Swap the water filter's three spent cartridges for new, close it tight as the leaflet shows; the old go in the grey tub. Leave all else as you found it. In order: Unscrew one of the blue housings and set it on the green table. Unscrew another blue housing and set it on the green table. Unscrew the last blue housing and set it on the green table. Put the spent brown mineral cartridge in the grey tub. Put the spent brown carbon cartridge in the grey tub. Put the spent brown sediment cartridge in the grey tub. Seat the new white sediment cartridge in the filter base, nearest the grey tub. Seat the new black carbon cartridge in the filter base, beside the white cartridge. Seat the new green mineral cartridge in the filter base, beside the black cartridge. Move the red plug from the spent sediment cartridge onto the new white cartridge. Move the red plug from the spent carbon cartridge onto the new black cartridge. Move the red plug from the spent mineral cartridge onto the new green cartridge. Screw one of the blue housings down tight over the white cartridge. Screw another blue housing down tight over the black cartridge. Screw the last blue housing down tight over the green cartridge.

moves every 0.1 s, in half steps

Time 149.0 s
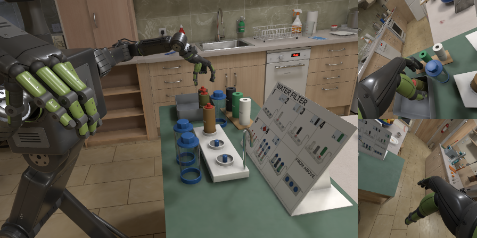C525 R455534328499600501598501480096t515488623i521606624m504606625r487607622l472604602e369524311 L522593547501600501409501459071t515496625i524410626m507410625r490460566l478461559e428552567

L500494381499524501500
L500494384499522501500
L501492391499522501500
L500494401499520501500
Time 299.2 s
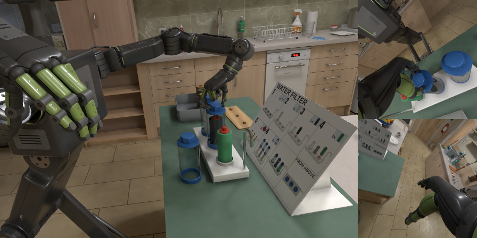C525 R455534327499600501598501481096t515488623i521606624m504606625r487607622l472604602e369524311 L526596481500600499599500510039t514481624i523428625m506427625r490457556l478458551e489540520

Lt504477495i499511498m500510498
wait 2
L499498507t504479496i499510498m500509498
Lt502490499i499504499m500504499
L497500506t500501500i500499500m500499500
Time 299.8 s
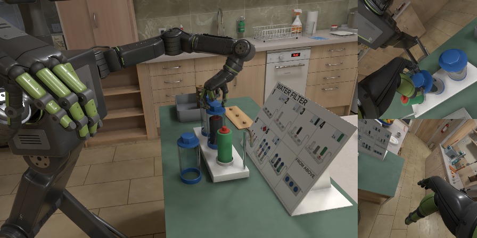C525 R455534327499600501598501480096t515488623i521606624m504606625r487607622l472604602e369524311 L526596481500600500600500504040t514482625i524428625m506427625r490457556l478458551e490540519

L499500504500494500500t500503500i500497500m500497500
L499498504500474500500t500504500i500495500m500495500
L499498504500450500500t501508500i500489500m500490500r500502502l500501501e489498526
L497498503500426500500t501507500i500492500r500502506l501502505
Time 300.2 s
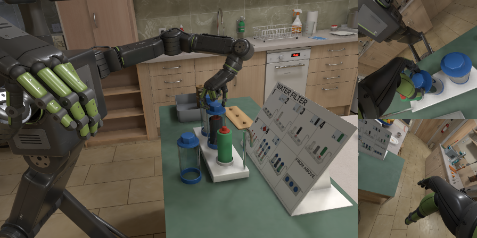C525 R455534327499600501598501481096t515488623i521606624m504606625r487607622l472604602e369524311 L526596482500600500599500517047t514485625i524424625m506423625r490457556l478458551e489540522

L497498500500406500500t501504500m500495500r500501505l501501504
L497498500499398501500t501500500r500500503l501501506e456500572
L497496500497398500500r500500505
L497496500497398500500l501501504
